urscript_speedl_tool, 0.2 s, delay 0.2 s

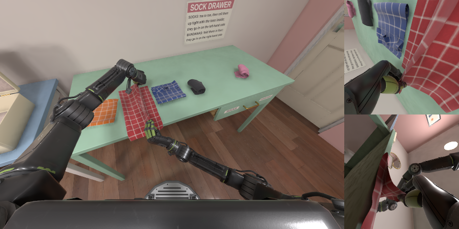R -108 473 313, -37 -34 86, -83 -29 -47, 0, tips 16 49 123, 21 56 127, 4 51 126, -13 47 122, -27 49 110. L -236 470 631, -54 64 54, -84 -42 -34, 0, tips 15 -43 125, 23 -54 127, 4 -49 124, -13 -47 122, -27 -49 110. Base. Head 0 52. Camera 720, 0 79 61, 100 0 0

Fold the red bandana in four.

speedl(in_tool([0.045, -0.068, -0.025, 0.07, 0.12, 0.09]), a=5) # right
rq_move(255) # right
set_thumb([0.000, 0.000, 0.000]) # right
set_index([0.000, 0.000, 0.000]) # right
set_middle([0.000, 0.000, 0.000]) # right
set_ring([0.000, 0.000, 0.000]) # right
set_little([0.000, 0.000, 0.000]) # right
speedl(in_tool([0.023, -0.078, 0.027, -0.11, 0.09, 0.10]), a=5) # left
rq_move(255) # left
set_thumb([0.000, 0.000, 0.000]) # left
set_index([0.000, 0.000, 0.000]) # left
set_middle([0.000, 0.000, 0.000]) # left
set_ring([0.000, 0.000, 0.000]) # left
set_little([0.000, 0.000, 0.000]) # left
set_base([0.000, 0.000, 0.00])
set_head([0.00, 0.00])
